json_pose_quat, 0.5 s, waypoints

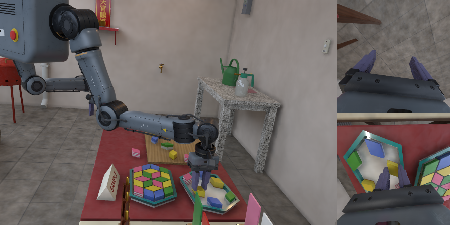R 155 -740 814, 0 0 -100, -78 63 0, 26. L 497 138 763, 0 0 -100, 0 100 0, 94. Base. Camera -658 -1090 1340, 81 51 -30, 56 -82 11
{"right": {"position": [0.155, -0.740, 0.814], "rotation": [0.000, 0.430, -0.903, 0.000], "gripper": 0.026}, "left": {"position": [0.497, 0.138, 0.763], "rotation": [0.000, 0.000, 1.000, 0.000], "gripper": 0.094}, "base": [0.000, 0.000, 0.000]}

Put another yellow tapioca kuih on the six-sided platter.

{"right": {"position": [0.155, -0.739, 0.801], "rotation": [0.000, 0.430, -0.903, 0.001], "gripper": 0.040}}
